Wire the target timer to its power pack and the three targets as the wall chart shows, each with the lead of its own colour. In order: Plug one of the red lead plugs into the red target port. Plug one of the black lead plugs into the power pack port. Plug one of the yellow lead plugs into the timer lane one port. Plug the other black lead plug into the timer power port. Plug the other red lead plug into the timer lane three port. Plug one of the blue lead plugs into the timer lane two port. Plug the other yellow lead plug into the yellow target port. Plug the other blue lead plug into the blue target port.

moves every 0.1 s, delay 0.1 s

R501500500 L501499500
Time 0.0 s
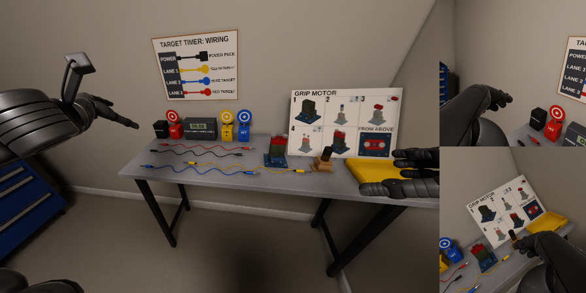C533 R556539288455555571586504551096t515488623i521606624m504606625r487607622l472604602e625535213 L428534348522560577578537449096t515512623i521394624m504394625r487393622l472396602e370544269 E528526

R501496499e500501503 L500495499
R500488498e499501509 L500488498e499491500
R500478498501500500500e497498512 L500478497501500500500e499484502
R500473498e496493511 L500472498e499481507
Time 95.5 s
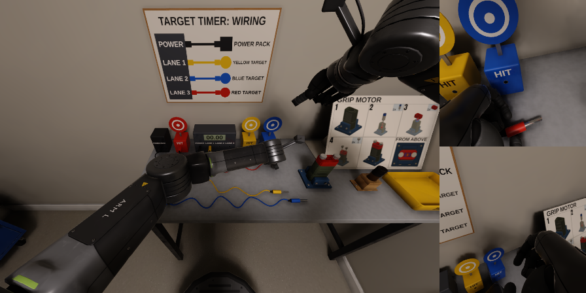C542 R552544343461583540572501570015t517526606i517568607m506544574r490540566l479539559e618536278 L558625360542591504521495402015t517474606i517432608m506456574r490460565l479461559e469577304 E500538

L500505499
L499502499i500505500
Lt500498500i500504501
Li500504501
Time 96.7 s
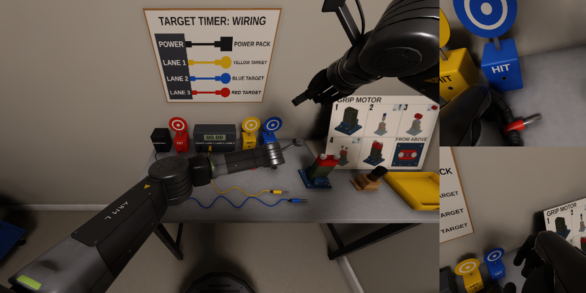C542 R552544343461583540572501570015t517526606i517568607m506544574r490540566l479539559e618537278 L559627360542590505521495402001t518466605i519443606m507456572r490460564l479461557e469578304 E500538

L495483497499496499500t500497499i500504499m500500497r500500497l501499498e497491503
L490480494499492498500m500500497r500500497l500500498e493490505
L485480490498488498500m500500497r500500497l500500498e490492505
L479482488497484497500i501504498m500500497l500500498e488496505
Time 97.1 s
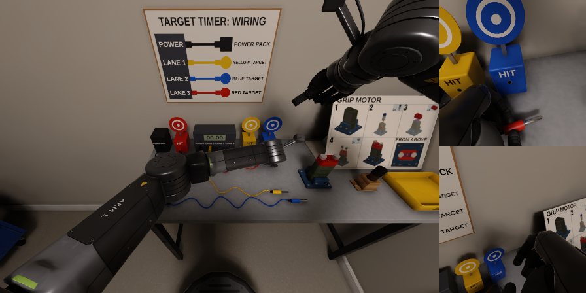C542 R552544343461583540572501570015t517526606i517568607m506544574r490540566l479539559e618537278 L556621359543590507528493404001t518466606i518442608m507456567r490460560l479460554e466574306 E500538

L476485487496482497500m500500497r500499498l500499498e487498504
L473488488496481497500t500495498i501506497e487497504
L472491489496481497500t501494497m500499498l500499499e487492505
L471492490496480497500t501493497i501507496r499499499l500499499e486491504
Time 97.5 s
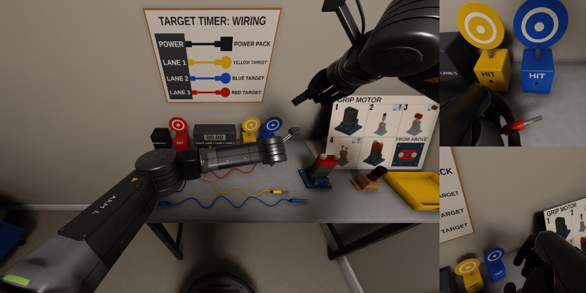C542 R552544343461583540572501570015t517526606i517568607m506544574r490540566l479539559e618536278 L549616355545589512547488413001t518466606i519442608m507456564r490459558l479459552e462574307 E500538

L471493489496480497500t501492496i502508495e487496503
L470495491496480497500r500499499e487499502
L470497493496480496500t501491496i502509496r500498499e486495503
L470498496496480496500e486494503
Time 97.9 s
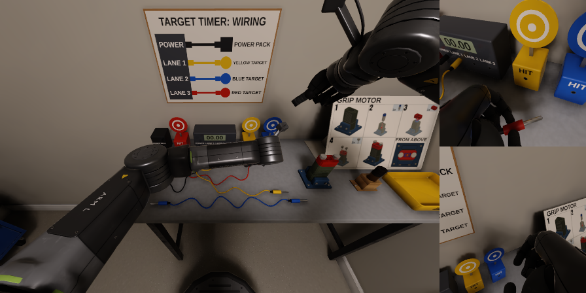C542 R552544343461583540572501570015t517526606i517568607m506544574r490540566l479539559e618537278 L536614352544587521571480432001t518466606i519443607m507455563r490458556l478458551e454571309 E500538

L470500499496481497500e487498502
L469503502495481497500
L470504504495481497500t501494497i500506497
L470504504496481497500t501496498i500504498
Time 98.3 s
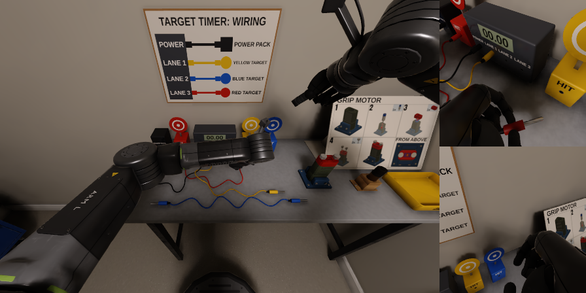C542 R552544343461583540572501570015t517526606i517568607m506544574r490540566l479539559e618537278 L524615352543586528585473454001t518466606i520443608m507455563r490457556l478458551e449572310 E500538

L472503503497481497500i500504498
L476502502497484497500
L483501502497489498500
L490500501498494499500
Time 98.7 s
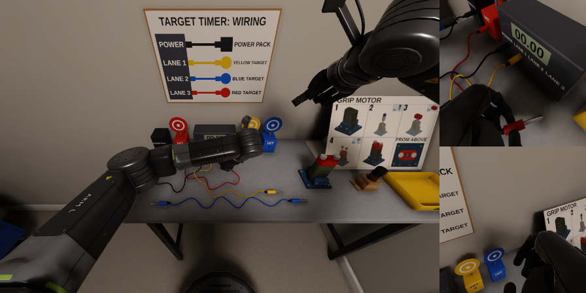C542 R552544343461583540572501570015t517526606i517568607m506544574r490540566l479539559e618537278 L515616354539586533591468475002t518466606i519443608m507455563r490457556l478458551e445575309 E500538

L495500500
hold
hold
L499500502500497500500
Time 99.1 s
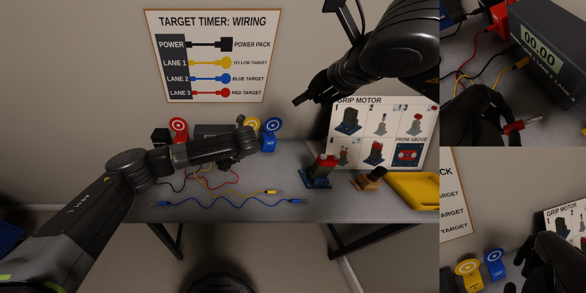C542 R552544343461583540572501570015t517526606i517568607m506544574r490540566l479539559e618537278 L512617354538586534592467480002t518466606i519443608m507455563r490457556l478458551e444575309 E500538

L499501505500494500500e508497501
L500502510500489500500
L501503514500486500500
L501503516500486500500e520493500
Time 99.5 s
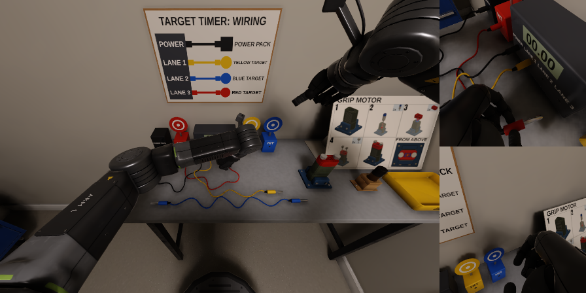C542 R552544343461583540572501570015t517526606i517568607m506544574r490540566l479539559e618537278 L512617357534586537594467490002t518466606i519443608m507455563r490457556l478458551e447574309 E500538

L500502515500489500500i500505497e517487501
L499499512t500495498i501506497e511485502
L498499508500498500500t500496498e506490501
Lt500496499i501505498
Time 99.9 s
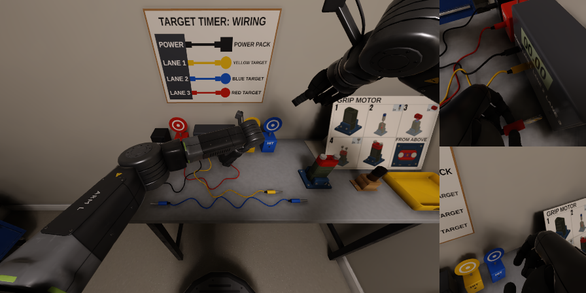C542 R552544343461583540572501570015t517526606i517568607m506544574r490540566l479539559e618537278 L512619363529586541594467502002t518466606i519443608m507455563r490457556l478458551e453571309 E500538

hold
hold
L499498500
L499498502
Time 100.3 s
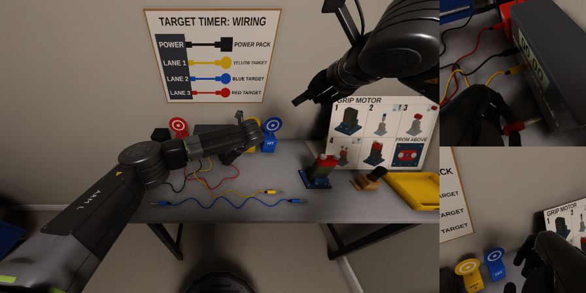C542 R552544343461583540572501570015t517526606i517568607m506544574r490540566l479539559e618537278 L512619364529587541594467502002t518467607i519443608m507455563r490457556l478458551e454570310 E500538

L499498504
L499498504
L499498504
L499499504
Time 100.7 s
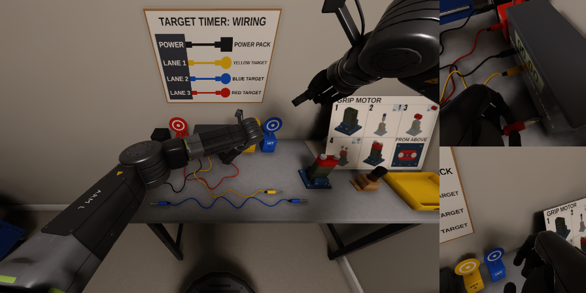C542 R552544343461583540572501570015t517526606i517568607m506544574r490540566l479539559e618537278 L512619366529587541594467502002t518467607i519443608m507455563r490457556l478458551e455569309 E500538

L499499504
L499499504
L499498504
L499498504
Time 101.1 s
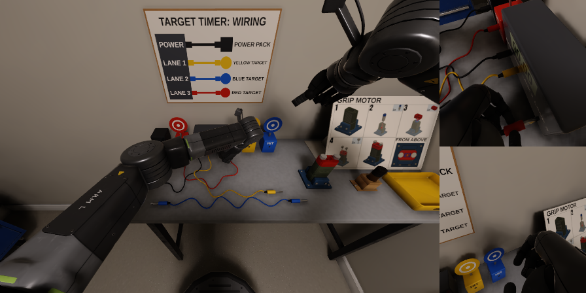C542 R552544343461583540572501570015t517526606i517568607m506544574r490540566l479539559e618537278 L512619368529587541594467502002t518467607i519443608m507455563r490457556l478458551e456569309 E500538

L499498503
hold
hold
L499499502t501493496i501506496m500500501r500501501l500500501
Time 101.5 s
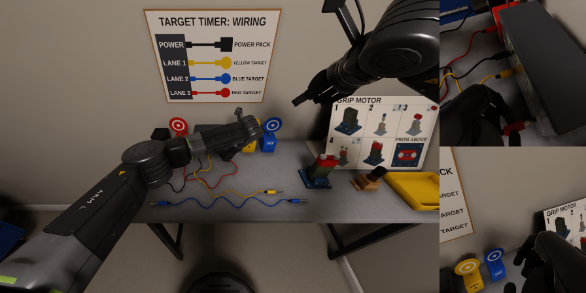C542 R552544343461583540572501570015t517526606i517568607m506544574r490540566l479539559e618537278 L512618369529587541594467502002t518467607i519443608m507455563r490457556l478458551e456569309 E500538

L499499504t502488494i502511493
L499499505t503482490i504516489
L499498507t503480488i504518487l501500500
L499498508t504479487i505520485m500500499r500499499
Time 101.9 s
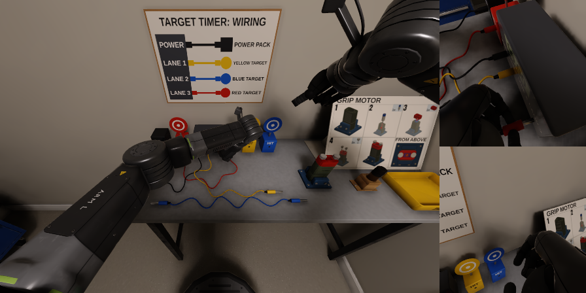C542 R552544343461583540572501570015t517526606i517568607m506544574r490540566l479539559e618537279 L512619370529587541594467502001t517465606i518443607m507455564r490458557l478458552e457569310 E500538

L499498508l500500499
L499498507
L499498508
L499498510
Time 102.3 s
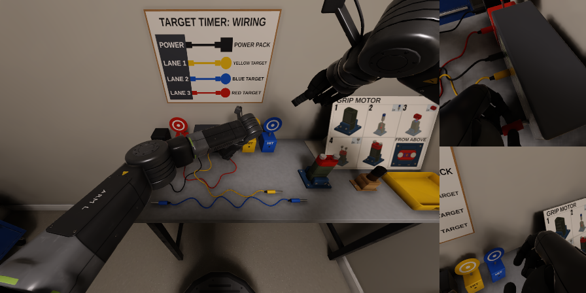C542 R552544344461583540572501570015t517526606i517568607m506544574r490540566l479539559e618537279 L512619372529587541594467502001t517465606i518443607m507455563r490457556l478458551e459569310 E500538

L499498511
L499498511
L499497509
hold
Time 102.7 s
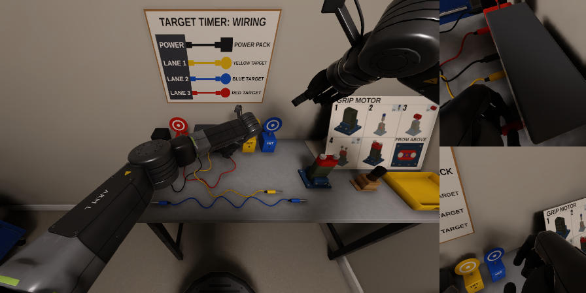C542 R552544344461583540572501570015t517526606i517568607m506544574r490540566l479539559e618537279 L512619375529587541594467503000t517465605i518443607m507455563r490457556l478458551e461568309 E500538

L499497505
hold
hold
L499497502t503484491i504516490
L499497499t501494497i501506497
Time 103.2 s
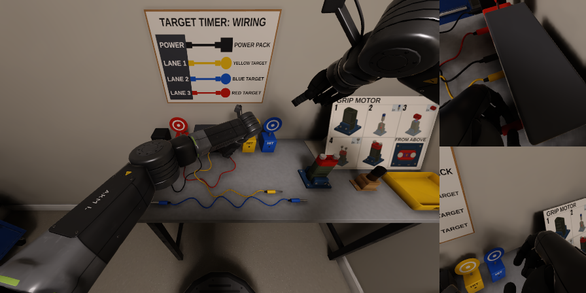C542 R552544344461583540572501570015t517526606i517568607m506544574r490540566l479539559e618537279 L512619375529587541594467503000t517464605i518443608m507455563r490457556l478458551e461568309 E500538

L499498498t500501500i500499500
L499498499t500502500
Lt500502500i500499500
Lt500503501i500499500
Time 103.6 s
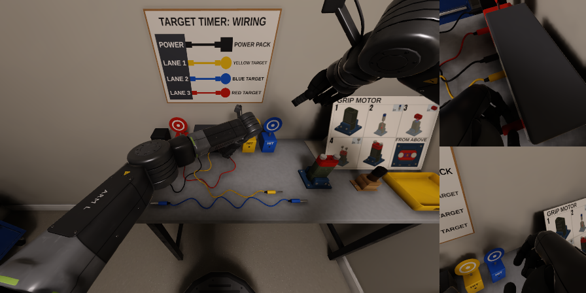C542 R552544343461583540572501570015t517526606i517568607m506544574r490540566l479539559e618537278 L512619374529586541594467502003t516466606i518441608m507455563r490457556l478458551e460568309 E500538

Lt500505500i499494499m500500502r500501501l500501501
Lt500507501i499490499m500501506r500500503l500500503
Li499493500r500501504l501502505
Lt501502500m500500506l501501503
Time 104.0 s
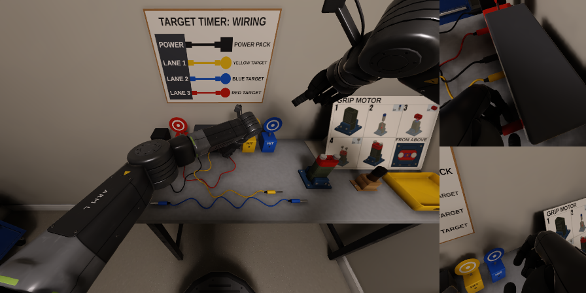C542 R552544343461583540572501570015t517526606i517568607m506544574r490540566l479539559e618537278 L512618374529587541594467502011t516472606i517435607m507456566r490458557l478459552e460568309 E500538

L499497498m500500505r500503504l501502503
L499493496i500501500m500500504r500502504l501501503
L499485493m500500503r500502503
L499477488501501500500r500500502l500500502e490486504
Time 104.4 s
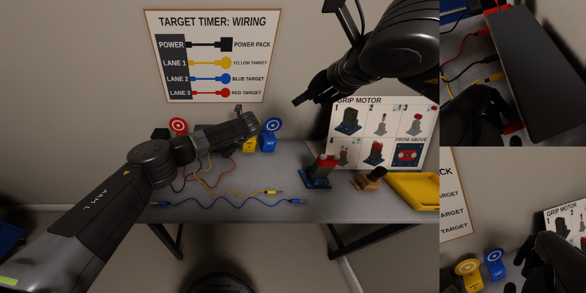C542 R552544343461583540572501570015t517526606i517568607m506544574r490540566l479539559e618537278 L512618374529587541594467502015t517474606i517432608m507456573r490460563l479461557e460568309 E500538

L499469482502504501500r500500502e484476505
L498462474503507503500l500500501e480473505
R495500497500499500500 L494459471503509503500r500499501e477476504
R489505494500498499500 L488459471504511503500
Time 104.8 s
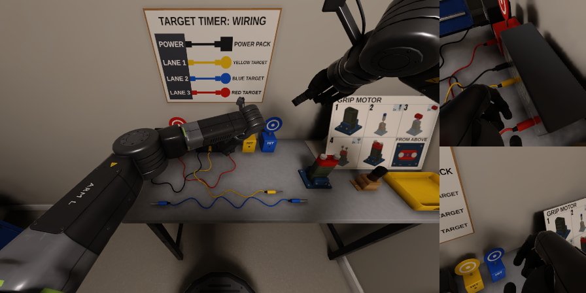C542 R552544343461583540572501570015t517526606i517568607m506544574r490540566l479539559e618537278 L512606367530586542595469497014t517474606i517432608m507456574r490460565l479461559e454560311 E500538

R478511490499495499500 L479459477504512504500
R466518486499492499500 L469461482504512504500
R457522482499490498500 L461463486504512504500
R452525480499489498500 L457464488504512504500e452480493
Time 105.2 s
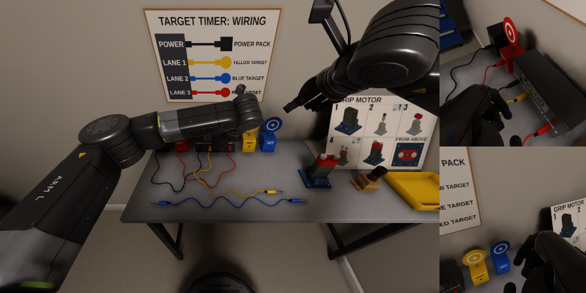C542 R545548340459584536567501574015t517526606i517568607m506544574r490540566l479539559e616537281 L505590358532585542595474480014t517474606i517432608m507456574r490460566l479461559e440552311 E500538

R451527479498488498500 L455463489505512504500e451471488
R452527479498488498500 L456464489504512504500e450468483
R451527478498488498500 L456464488504512504500e450471479
R451526478498488498500 L457465488504512504500
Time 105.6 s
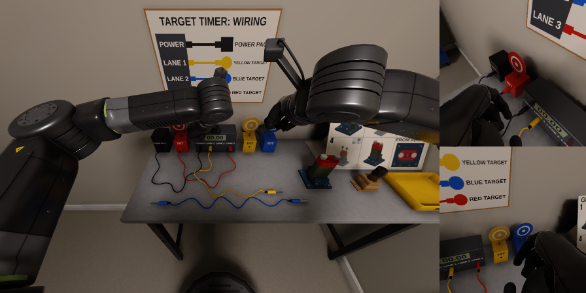C542 R526559332456586528555500584015t517526606i517568607m506544574r490540566l479539559e609538289 L488576354534584542591481463014t517474606i517432608m507456574r490460566l479461559e420542307 E500538

R451527479498488498500 L456465489504512504500
R451526479498488498500 L456464489504512504500
R451527479499488498500 L456464489505512504500
R451527478499488499500 L457464489505512504500
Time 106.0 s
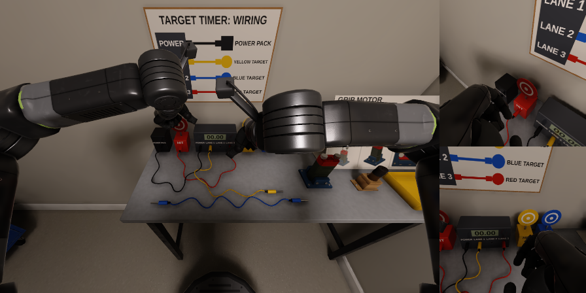C542 R507570323455587519540501592015t517526606i517568607m506544574r490540566l479539559e595539300 L471562349537584541584489447014t517474606i517432608m507456574r490460566l479461559e401535297 E500538

R451527478498488499500 L458465489505511504500e459497464
R452527479498488498500 L460467489504511504500e464498464
R452526479499488498500 L467471491503509503500e472498469
R452527479499488499500 L477480494502507502500
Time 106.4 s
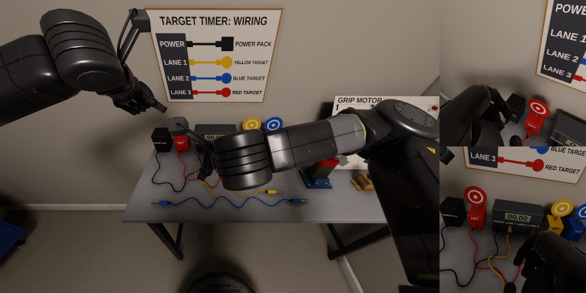C542 R485583314456589508523503597015t517526606i517568607m506544574r490540566l479539559e573545309 L453548345539583540574498433014t517474606i517432608m507456574r490460566l479461559e383534280 E500538

R453527480498488499500 L488487496502504501500
R455528480498488499500 L496495498
R461530485499490499500
R471533493499492499500
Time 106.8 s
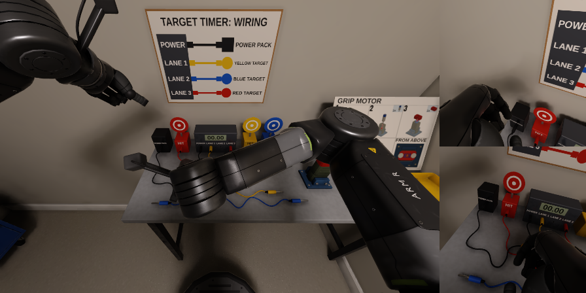C542 R466595306457590499506505600015t517526606i517568607m506544574r490540566l479539559e556551312 L448544344540583540571500429014t517474606i517432608m507456574r490460566l479461559e381535277 E500538

R483537503
R494538511500498500500
R500535513
R502526512
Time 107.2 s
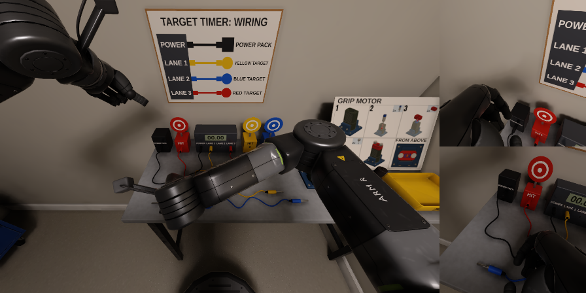C542 R459610308458591495501505600015t517526606i517568607m506544574r490540566l479539559e554559312 L448544344540583540571500429014t517474606i517432608m507456574r490460566l479461559e381535277 E500538

R501514507
hold
hold
R501499499
